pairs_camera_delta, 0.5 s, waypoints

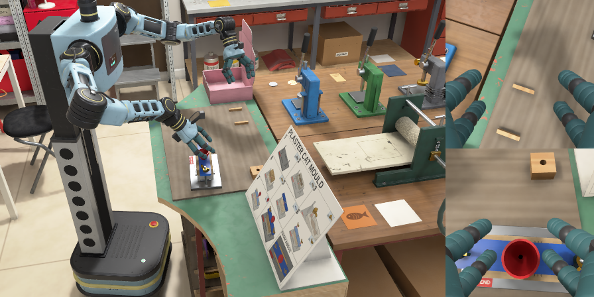R -57 -3 1655, 64 57 52, 16 56 -82, 53, tips 18 -35 131, 19 35 131, -19 32 131, -19 -33 131. L 74 -290 1897, 30 95 4, -87 29 -39, 75, tips 19 46 131, 19 -45 131, -19 -45 131, -19 45 131. Base. Camera 1903, -2 -82 -57

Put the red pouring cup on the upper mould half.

R: position x=+21 y=-101 z=-23 rotation rx=-1.0 ry=-11.5 rz=-4.9 grip=+22 thumb thumb_x=+0 thumb_y=-11 thumb_z=+0 index index_x=+0 index_y=+11 index_z=+0 middle middle_x=+0 middle_y=+13 middle_z=+1 ring ring_x=+0 ring_y=-12 ring_z=+1 | L: thumb thumb_x=+0 thumb_y=+0 thumb_z=+0 index index_x=+0 index_y=+0 index_z=+0 middle middle_x=+0 middle_y=+0 middle_z=+0 ring ring_x=+0 ring_y=+0 ring_z=+0
